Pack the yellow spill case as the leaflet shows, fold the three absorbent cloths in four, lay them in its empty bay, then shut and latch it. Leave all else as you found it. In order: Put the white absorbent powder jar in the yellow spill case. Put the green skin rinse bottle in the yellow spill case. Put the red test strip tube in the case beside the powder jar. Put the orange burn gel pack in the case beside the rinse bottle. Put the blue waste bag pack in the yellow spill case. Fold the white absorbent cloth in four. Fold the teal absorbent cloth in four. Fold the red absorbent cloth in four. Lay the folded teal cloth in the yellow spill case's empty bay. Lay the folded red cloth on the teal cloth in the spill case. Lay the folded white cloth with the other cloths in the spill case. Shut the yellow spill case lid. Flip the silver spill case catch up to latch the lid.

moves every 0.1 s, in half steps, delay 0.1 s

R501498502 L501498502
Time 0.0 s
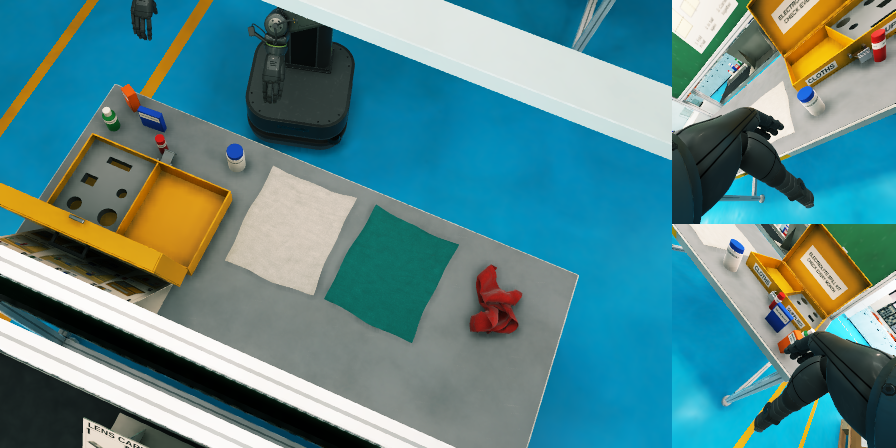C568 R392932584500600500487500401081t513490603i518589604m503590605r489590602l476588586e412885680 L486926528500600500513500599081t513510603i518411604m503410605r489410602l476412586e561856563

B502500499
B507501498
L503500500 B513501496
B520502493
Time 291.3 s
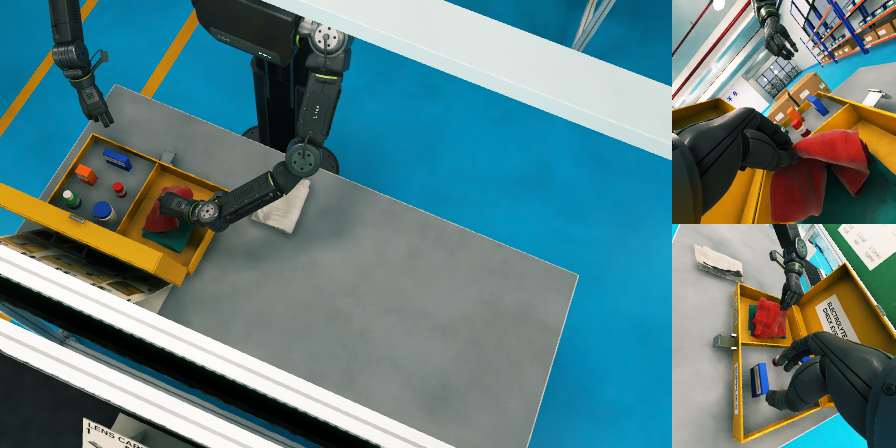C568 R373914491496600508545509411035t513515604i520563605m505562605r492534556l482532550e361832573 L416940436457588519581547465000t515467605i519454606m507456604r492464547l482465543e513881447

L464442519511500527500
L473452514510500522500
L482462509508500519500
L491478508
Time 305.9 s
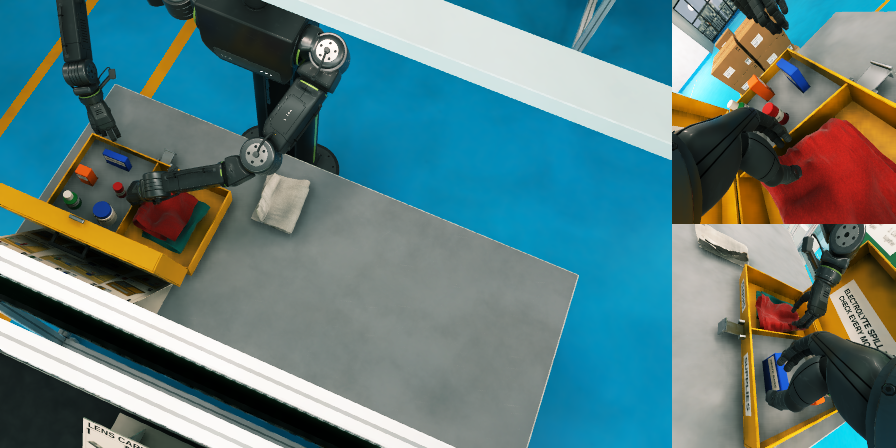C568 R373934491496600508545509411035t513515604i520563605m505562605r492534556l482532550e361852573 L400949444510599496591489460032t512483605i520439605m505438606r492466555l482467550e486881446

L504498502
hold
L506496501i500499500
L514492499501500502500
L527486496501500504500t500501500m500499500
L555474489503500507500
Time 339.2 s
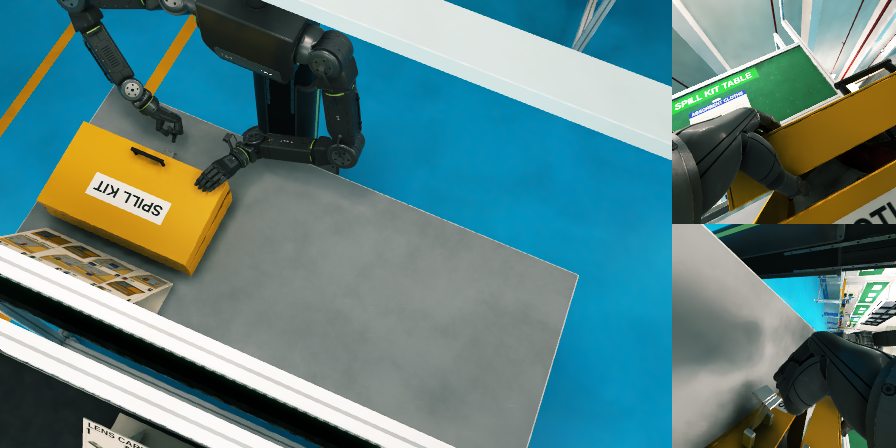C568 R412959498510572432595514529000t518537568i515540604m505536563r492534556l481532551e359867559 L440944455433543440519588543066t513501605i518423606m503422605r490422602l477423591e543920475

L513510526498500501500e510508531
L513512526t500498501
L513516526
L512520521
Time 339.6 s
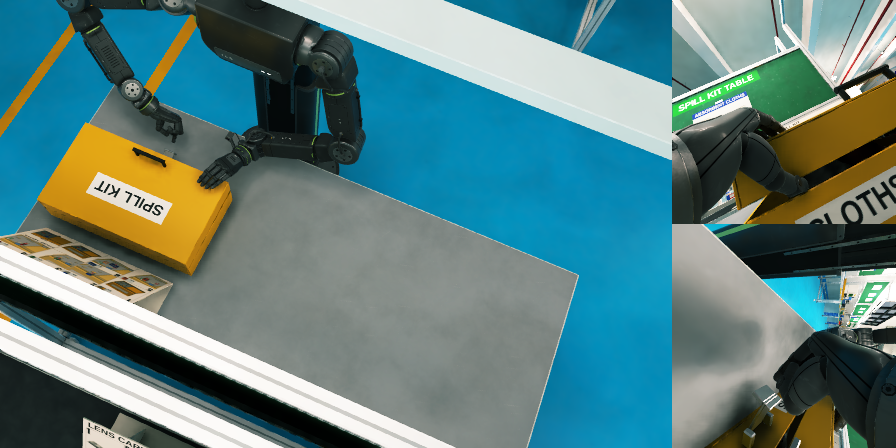C568 R412959498510572432595514529000t518537568i515540604m505536563r492534556l481532551e359867559 L442946458433542439518589542064t513497605i518421606m503421605r489420602l477419590e544921479

L509522518t500506499e502508524
L507524512t500511499r501501500e500508526
L506524508t500515498e500508526
L504520505t500519498m500503500r501503501
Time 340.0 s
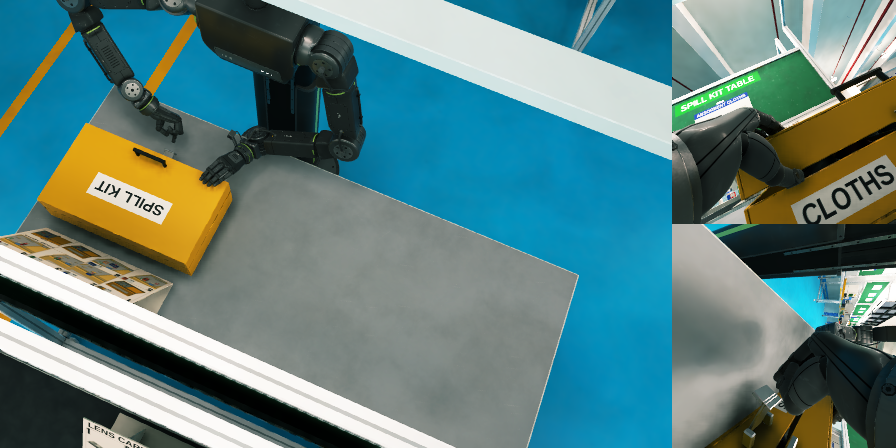C568 R412959498510572432595514529000t518537568i515540604m505536563r492534556l481532551e359867559 L443949461432541439518589541055t513487605i518420606m503419605r489418601l477419590e544922482

Lt500525498m500501500
Lt499529497
L502510499t499533496
Lt499536495r500503500
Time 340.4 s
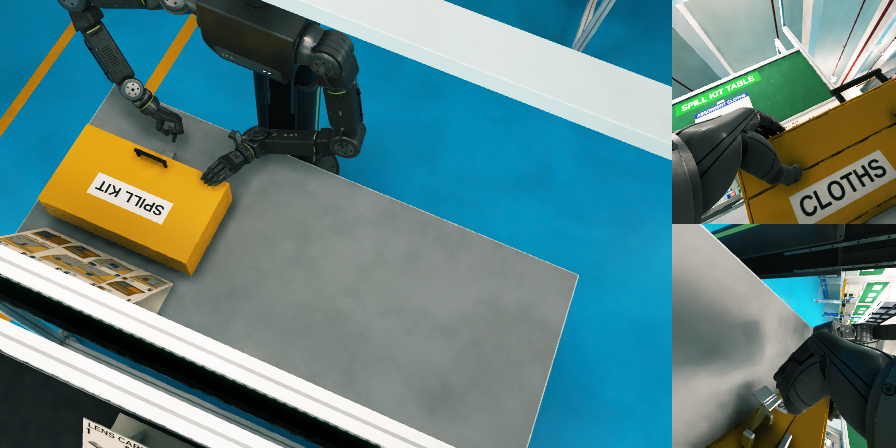C568 R412959498510572431595514529000t518537568i515540604m505536563r492534556l481532551e359867559 L443950461432541439518589541051t513483604i518420606m503419605r490419602l477419590e544922484

Lt499539493
Lt499541492m500502500r499503500
Re504506515 Lt500541491m500502500
Re507510525
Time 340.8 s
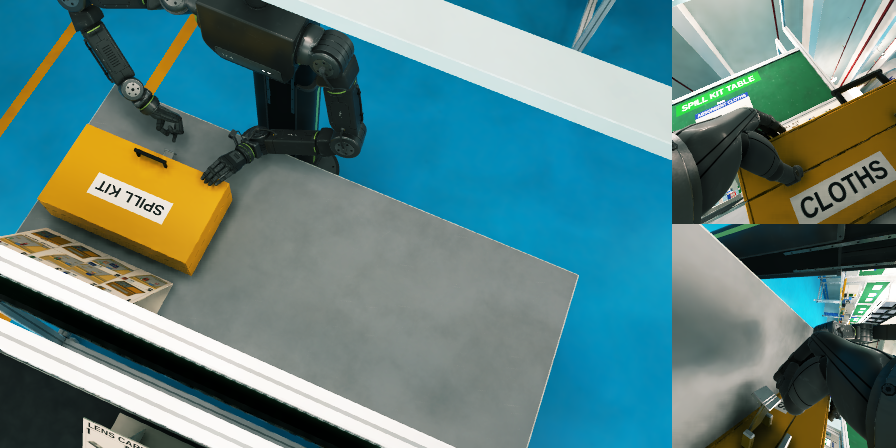C568 R412959498510572431595514529000t518537568i515540604m505536563r492534556l481532551e359867559 L443949461432541439517589541051t513484606i518420606m503420605r490420602l477419590e545922484

Re511516530 Lt501540491m500500501
Re512516531 Lt501539491m500499500
Re514518530
Re515518534 Lt502538492
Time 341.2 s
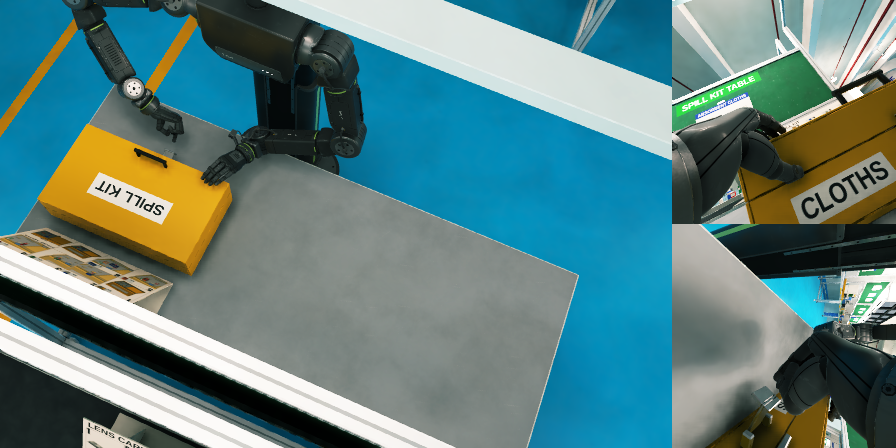C568 R413959498511572431595514529000t518537568i515540604m505536563r492534556l481532551e360869563 L443949461432541439517590541051t513484606i518420606m503421606r489421602l477419590e545922484

Re516520533 Lt502537492
Re519524533 Lt503536493r501502500
Re520524535 Lt503535493
Re525528537 Lt503534494m500501500
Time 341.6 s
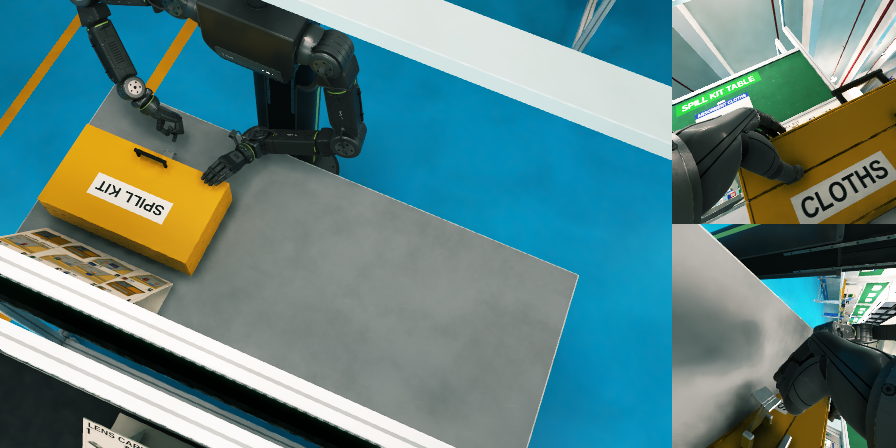C568 R413959498511572432595514529000t518537568i515540604m505536563r492534556l481532551e363873568 L444949461432541439518589541051t514484606i518420606m503420605r489420602l477419590e545922484

Re531532542 Lt503533494r500502501
Re538538547 Lt500514497
Re547546552 Lt497492502i500502500r500506501
R500500500e559556558 Lt496487504m500505501
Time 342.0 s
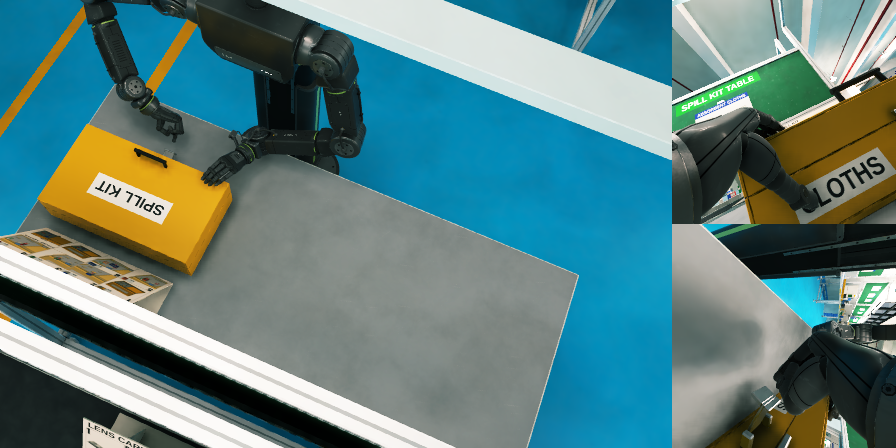C568 R413959498511572432595513529000t518537568i515540604m505536563r492534556l481532551e367877574 L444950462433541439518589541081t517514601i518419605m503418605r490417602l477419589e544922484

R499500498e573566559 Lt497490502r499507501
R499500498e591576558 Li500503500m500506501r499508501l500502501
R497502500500502500500e607582553
R497516500494508492500e605578541 L500504500m500507500r500509501
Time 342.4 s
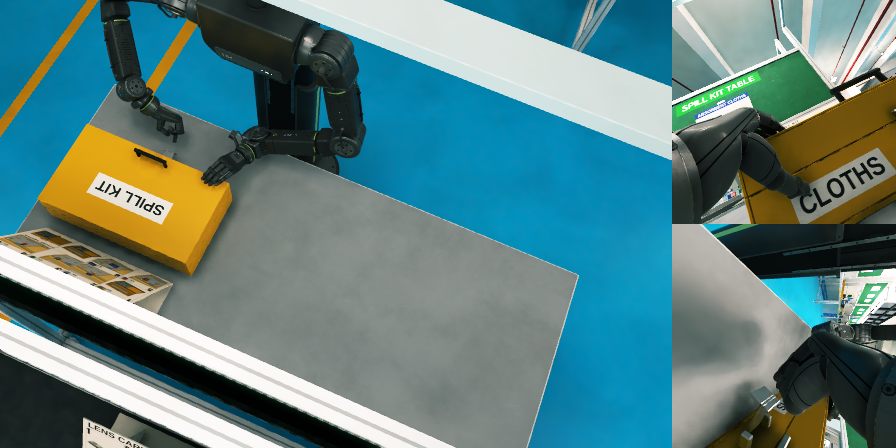C568 R413959498511572431595513529000t518537568i515540604m505536563r492534556l481532551e377887583 L444950461433541439518590541070t513501604i518420605m503418605r489418602l477419589e544922484

R497534497486514486500e595566529
R497546493482514484500 L501504502m500507500r500509501
R494548487482510491500 L503504503m500507500r500509501
R492540481 Lr500509501
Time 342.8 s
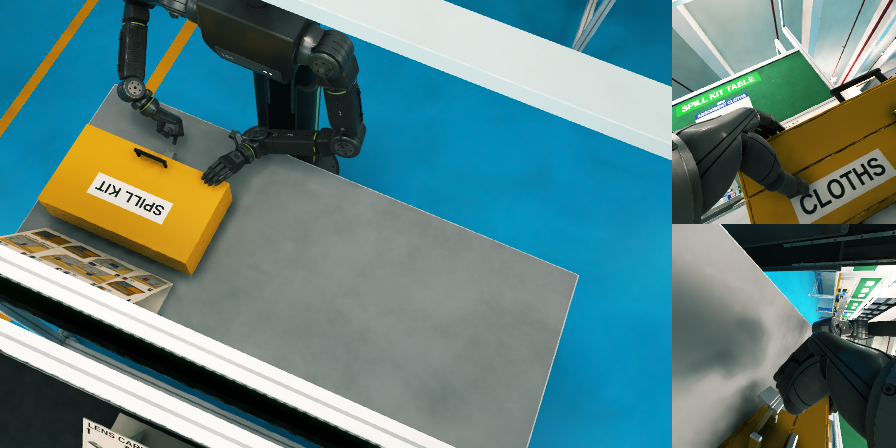C568 R412963498512568427597509524000t518537568i515540604m505536563r492534556l481532551e392898588 L444950462433541439518590541068t512501604i518421605m503419605r489419602l477420590e544922484

R491528476 L503504503m500508500r500510501
R491516476
R491508476
R493504482 Lm501508500l500499500
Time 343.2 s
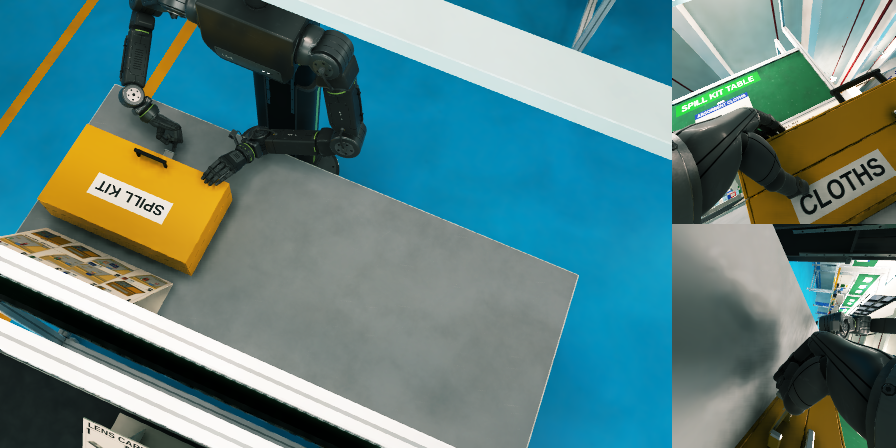C568 R411968494511564424597509521000t518537568i515540604m505536563r492534556l481532551e395903585 L444950462433541439518589541068t512501604i518421605m503420605r489419602l477420590e545922484

Lr501511501
Lm501509500
hold
Lr500511500
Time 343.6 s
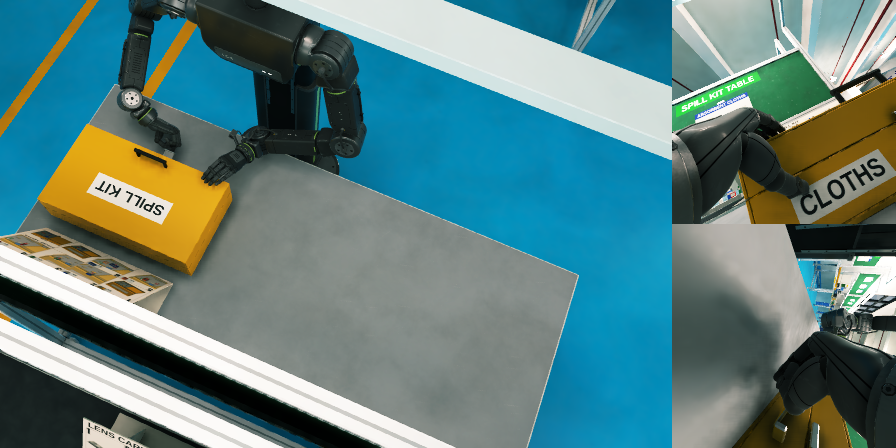C568 R410969492511564424597509521000t518537568i515540604m505536563r492534556l481532551e395904583 L444950462433541439518589541067t512501604i518421606m504420605r489420602l477420590e545922484

Li500501501
hold
Lr501511500
hold
R500500500 Li500501500
Lm500509499r500512500
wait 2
R500494497 Li500500499
R499486496
R498480494497500500500 Lr501512500
R499476496496500501500 Lm500509500
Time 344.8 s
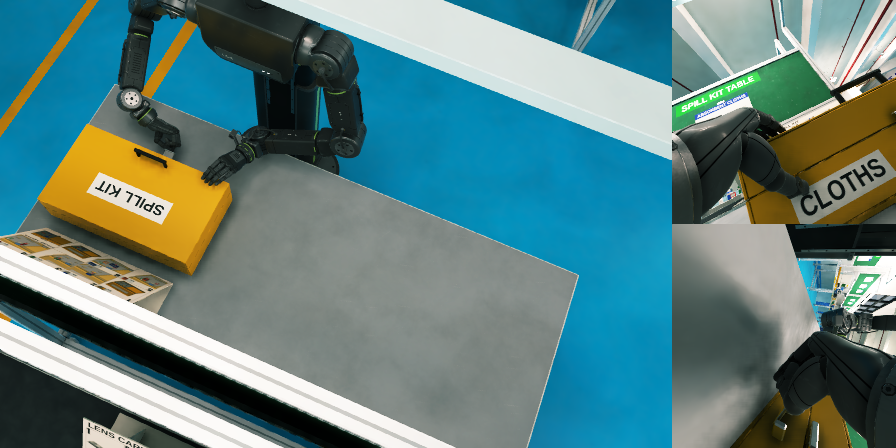C568 R409968492511564424597509521000t518537568i515540604m505536563r492534556l481532551e395904583 L444950462433541439518590541067t512501604i518422605m503421605r489420602l477421590e545922484

R499472493493500501500i500499500
R498470491493500501500 L503506503
R497470490493500501500
R497472490494500502500
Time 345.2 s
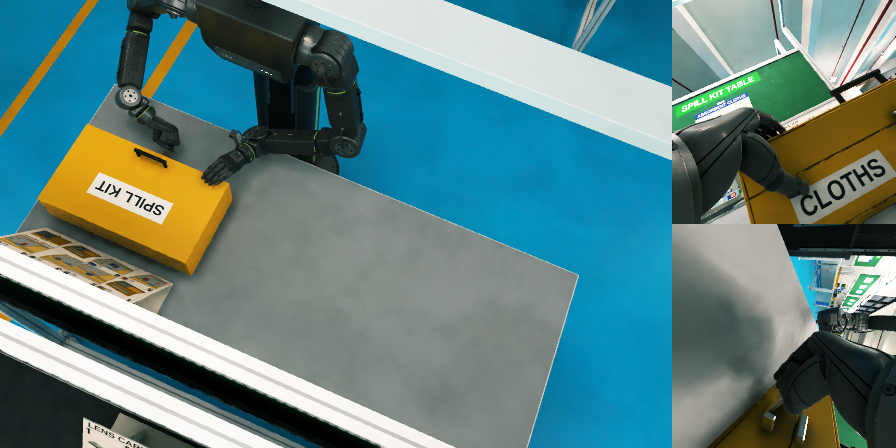C568 R409964491511562422597510521000t518537568i515542605m505536563r492534556l481532551e394903584 L444950462433541439518590541067t512501604i518421605m503421605r489420602l477421590e545922484

R497474490491500502500
R496474488490500503500i499498499
R494476487487500503500
R494476487487500503500
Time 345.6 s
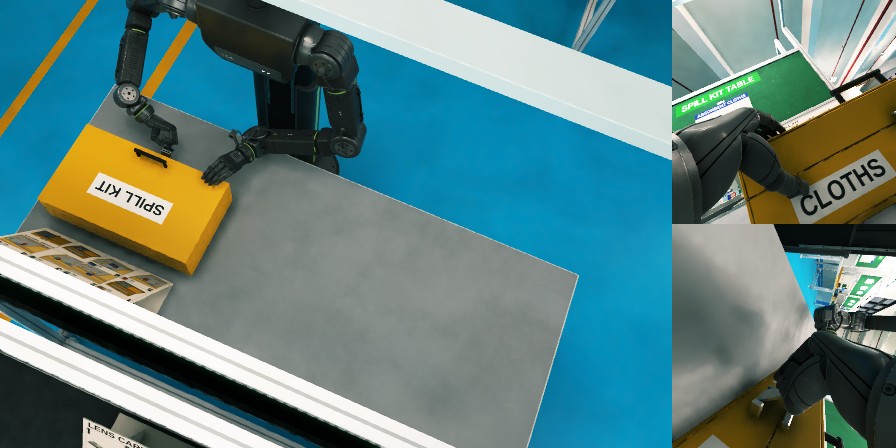C568 R408960489510558419597511520000t518537568i515540605m505536563r492534556l481532551e394902585 L444950462433541439518590541067t512501604i518421605m503421605r489420602l477421590e545922484

R495478484
R495482484491500502500i499500500
R495486484
R494488487
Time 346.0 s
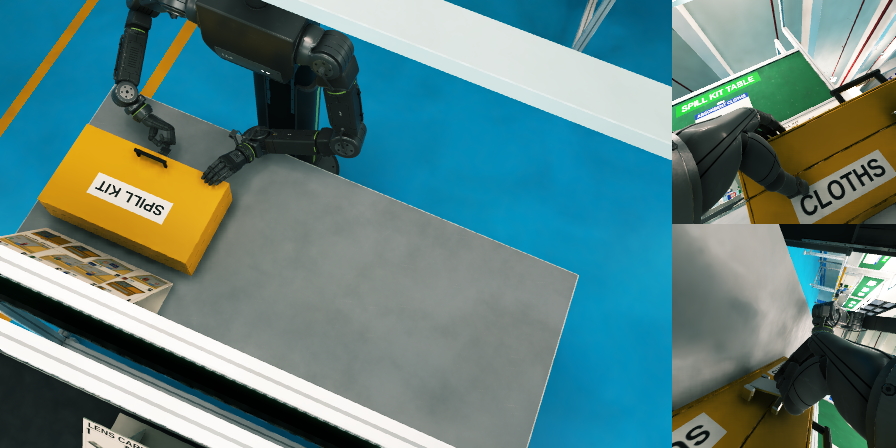C568 R407957487509554416597514520000t518537568i514540604m505536563r492534556l481532551e394902585 L444950462433541439518590541067t512501604i518421605m503421605r489420602l477421590e545922484

Ri500499500
Ri499500500
Ri500499500
R502498499 Lr501513500
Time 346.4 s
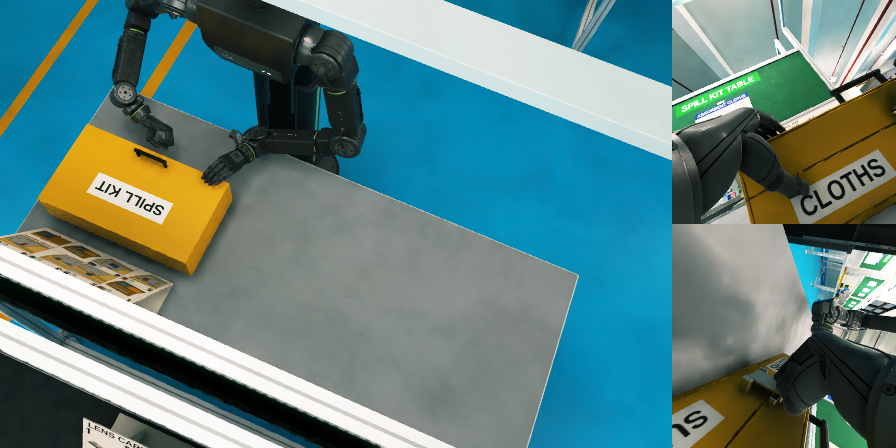C568 R406955485509553415597514520000t518537568i514541605m505536563r492534556l481532551e393902584 L444950462433541439518590541067t512501604i518421605m503421605r489420602l477421590e545922484

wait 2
R499496496
R499496493 Lm501509500
R498494491i500498499
R497494490
R497494490
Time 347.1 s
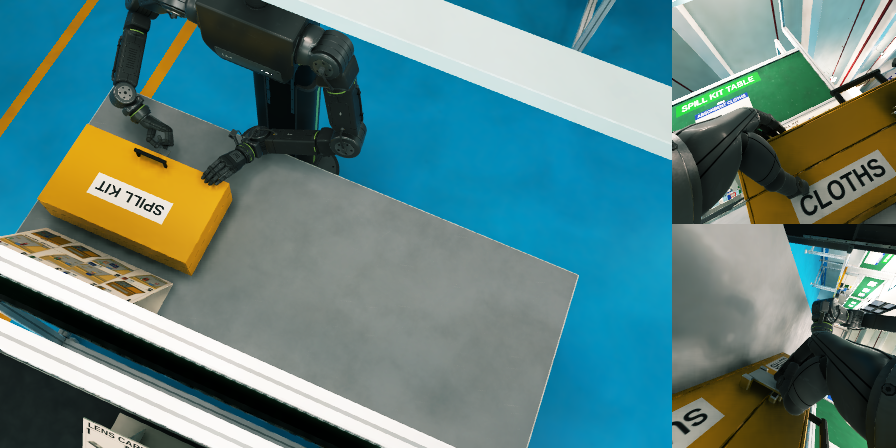C568 R406955485509553415597514520000t518537568i514541605m505536563r492534556l481532551e393903583 L444950462433541439518590541067t512501604i518421605m504421605r490420602l477421590e545922484

R497494490i500499500
Ri500501500
Ri500499500
R501494494i500496499
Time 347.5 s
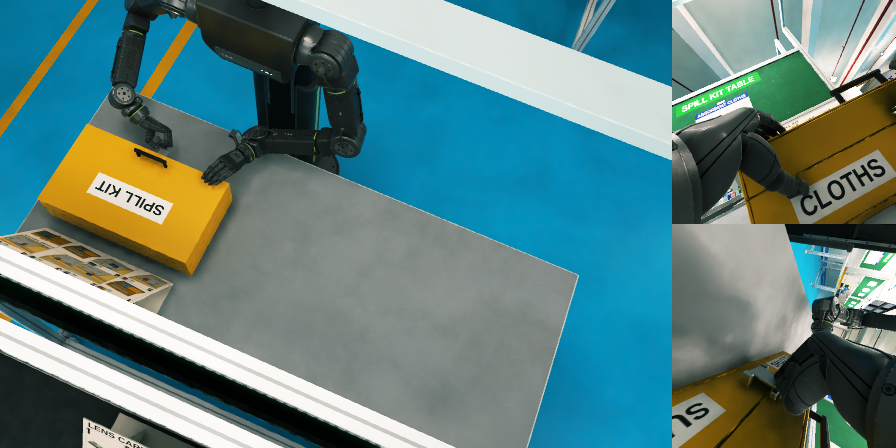C568 R406955484509553415597514520000t518537568i514542605m505536563r492534556l481532551e393903583 L444950462433541439518590541067t512501604i518421605m504421605r490420602l477421590e545922484

Lr500513500
Ri500496499
Ri501496499
Lm500509499
R500496497i501495498
R501498502
R505500509 Lm500509500r501513500
R508500519i500497499 Lt500501500i500498500m500507500r501511500l500498499
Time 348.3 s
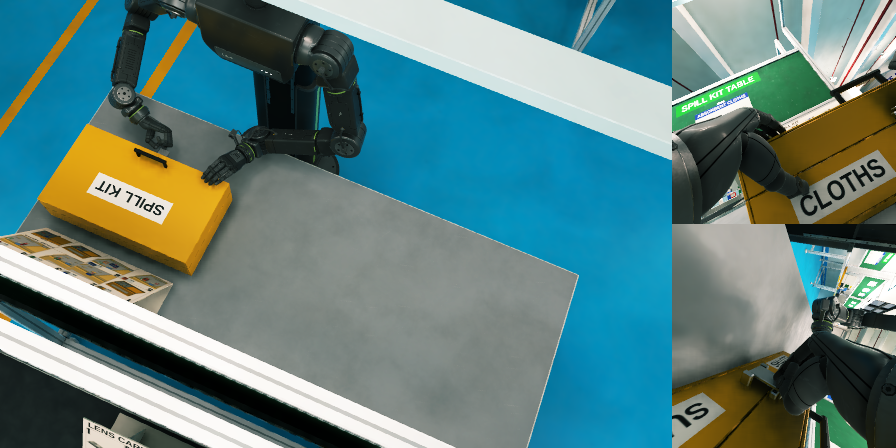C568 R406955484509552415597515520000t518537568i515539604m505536563r492534556l481532551e393903583 L444950462433541439518590541067t512501604i518422605m504421605r489420602l477421590e545922484

R511500530 L504500505t500504500i500495500m499504500r501508501l499496498
R511498542 L508492507t500501500i500498500m499506500r501510501l499498499
R506492546504500499500i500501500 L516478510504500499500t500506500i500497501m499500501r500504502l499494497
R499484550507500499500i499502501 L527464514507500497500t500501500i500499500m500501500r500505501l500497499
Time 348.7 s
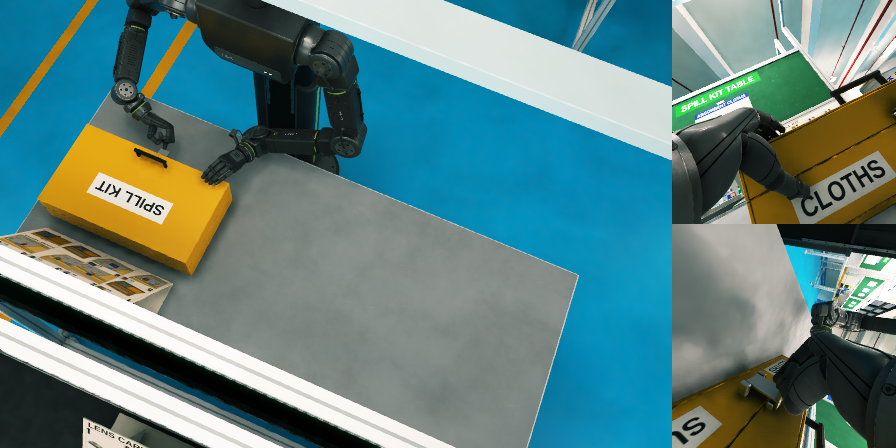C568 R407955488509553415597515519000t518537568i515537603m505536563r492534556l481532551e394901586 L444949462433542439518589541070t512503604i518418605m503422605r490422603l477420590e545922484

R489472550515500496500i499503501 L544450519512500496500t500506499i500496500m500492501r500496501l500494497
R479460550522500495500 L559442522518500493500t500505499i500494499m501489500r500490499l499494497
R469452551525500496500 L570440520519500492500m501490500r500488499
R462446549526500494500 L575442519521500491500r500490498
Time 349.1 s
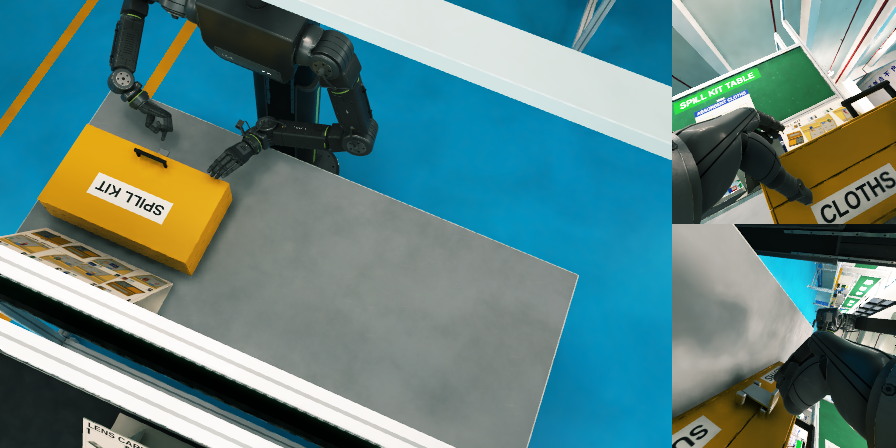C568 R405951496510559420597511520000t518537568i514540604m505536563r492534556l481532551e392895591 L451942465434548442521586547081t512510603i518412605m503414606r490418603l477414587e553920485

R454444548525500493500 L578446514521500491500m500498499
R450444546523500494500 L577450510521500491500
R455452536519500495500 L569460506519500492500
R463462527516500497500e477460506 L554470503516498495500m500499500
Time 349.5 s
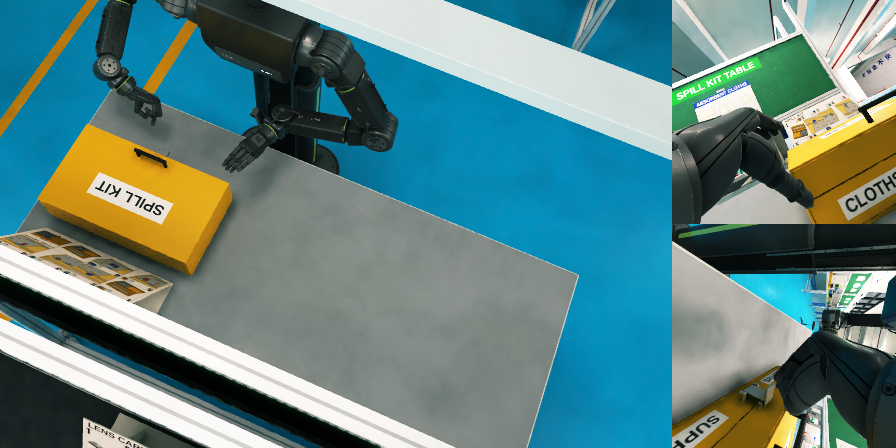C568 R398943504512569429598505521000t518537568i514540604m505536563r492534556l481532551e387885595 L462934468437558449526578557081t512511603i518412605m503411605r490410602l476412586e567914485

R477476516 L534482501
hold
R495496504502500499500
L503498500500500500500
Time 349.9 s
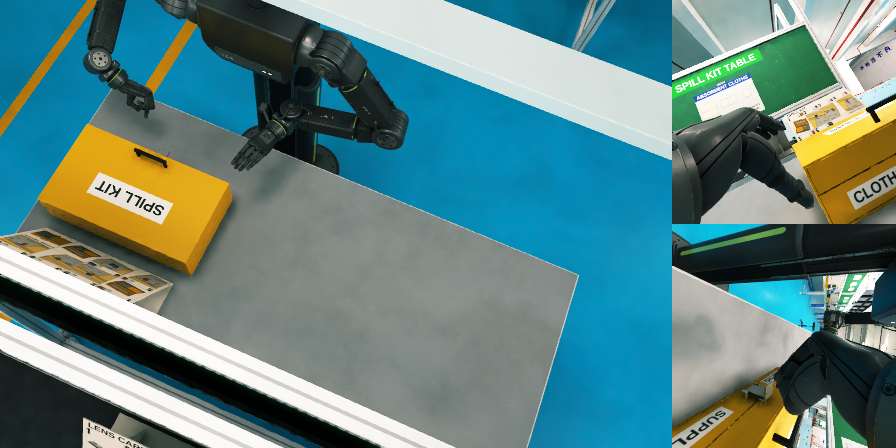C568 R394939507513573432598503522000t518537568i514540604m505536563r492534556l481532551e384880596 L468931468438562452526574562081t512511603i518412605m503410605r490410602l476412586e574909485

hold
hold
Ri500501500
Rt499500506i499508502m500500503
R502498499t498493524i499524504m500501517r500499511l500499504
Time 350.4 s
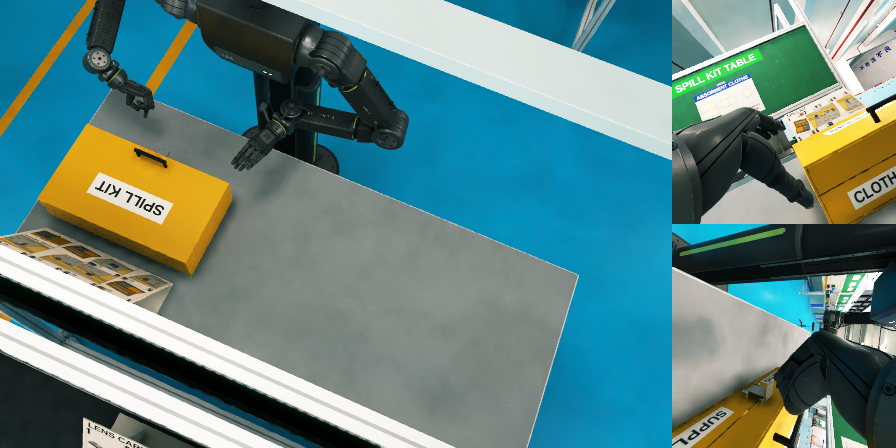C568 R394939507513573432598502521000t518537568i514540604m505536563r492534556l481532551e384880596 L468931468438562452527574562081t512511603i518412605m503410605r490410602l476412586e574909485

Rt496473536i500536503m498524537r499507531l500501521
Rt496457529i504540498m498546538r497537545l497521538
Rt497461514m499546525r497552536l494550533
Rt498474501i503515497m500533508r499545516l495553515
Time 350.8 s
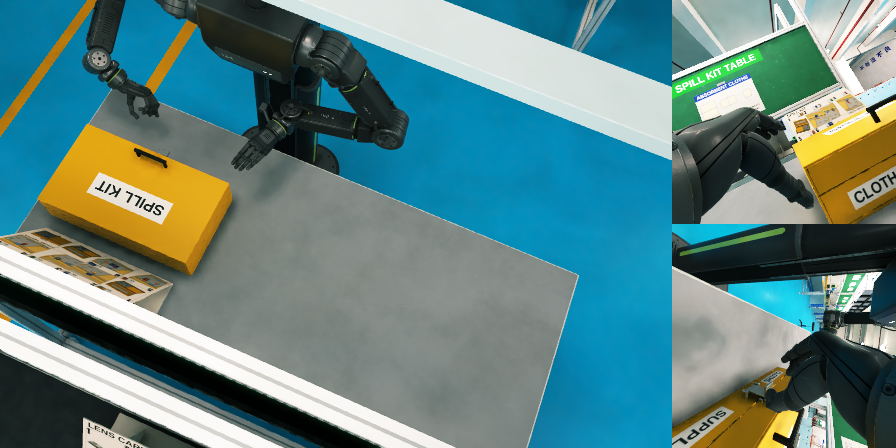C568 R394939507513573432598503521053t514507605i515580607m503565603r490550596l480539582e384880596 L468931468438562452527574562081t512511603i518412605m503410605r490410602l476412586e574909485

Rm501516500r500524502l498533499
Rr500512498l501511496
Rm500503499l500506497
Rt500499500l500505497
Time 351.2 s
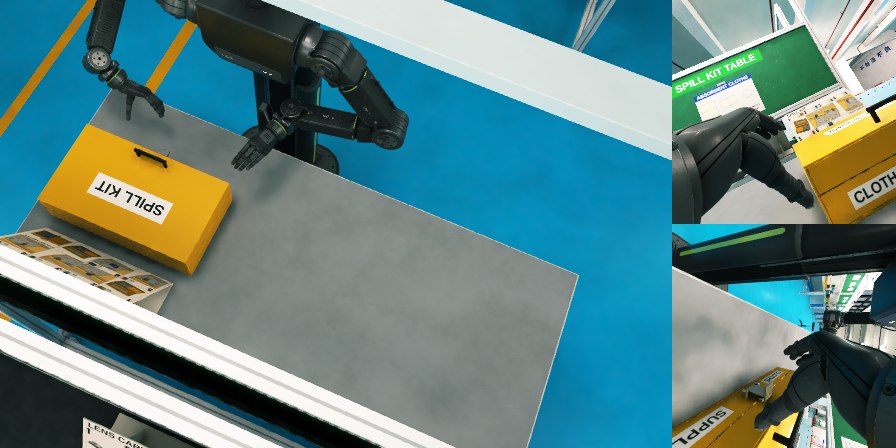C568 R394939507513573432598503522081t513490603i517587605m504589605r489587603l476584588e384880596 L468931468438562452527574562081t512511603i518412605m503410605r490410602l476412586e574909485

hold
hold
hold
hold
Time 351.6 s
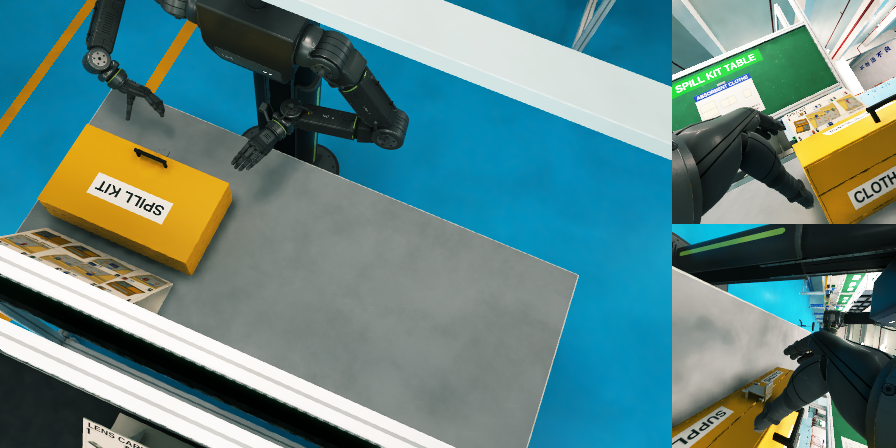C568 R394939507513573432598503522081t513489603i517587605m503589605r489590602l477585587e384880596 L468931468438562452527574562081t512511603i518412605m503410605r490410602l476412586e574909485

hold
hold
hold
hold
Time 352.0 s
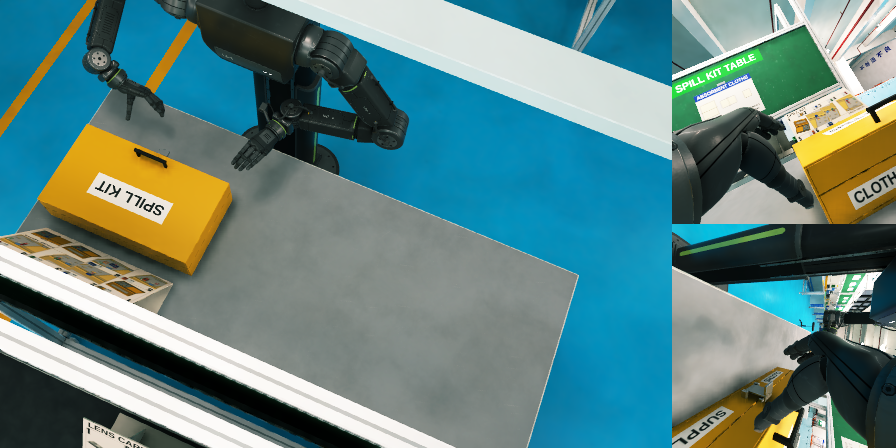C568 R394939507513573432598503522081t513489603i517587605m503589605r489590602l477585587e384880596 L468931468438562452527574562081t512511603i518412605m503410605r490410602l476412586e574909485

done
